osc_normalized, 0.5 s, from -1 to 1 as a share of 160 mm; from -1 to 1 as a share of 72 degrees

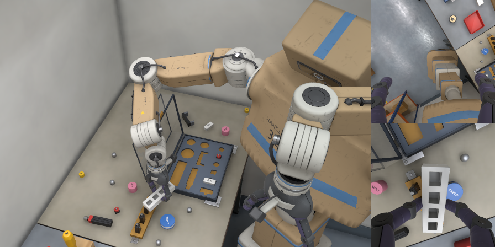R 311 -344 110, 1 -1 -100, -6 100 -1, 29, tips 0 -22 145, 0 24 146. L 378 143 581, 2 0 -100, 0 -100 0, 126, tips 0 75 146, 0 -74 147. Base. Camera 766 337 1275, -46 -53 -71, -75 66 -1

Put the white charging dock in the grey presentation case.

[-0.756, -0.107, -0.002, 0.006, -0.010, 0.255, 0.77, 0.000, 0.000, 0.000, 0.000, 0.000, 0.000, 0.000, 0.000, 0.000, 0.000, 0.000, 0.000, -1.00, 0.000, 0.000, 0.000, 0.000, 0.000, 0.000, 0.000, 0.000, 0.000]
